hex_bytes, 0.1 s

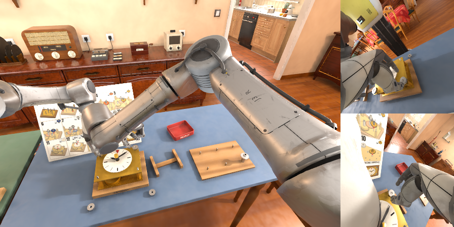R -151 508 472, 2 100 3, 61 -3 79, 21, tips 14 25 134, 16 77 136, 7 47 80, -11 43 71. L -289 509 434, 1 100 -3, -44 3 90, 20, tips 14 -25 134, 17 -76 135, 7 -47 80, -11 -43 71. Base. Camera 636, 0 61 79, 100 0 0

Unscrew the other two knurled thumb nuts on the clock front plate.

800800800800800800CC98008008008008008008008008008008008008027FC803800800800CD1800800800800800800800800800800800800800800800
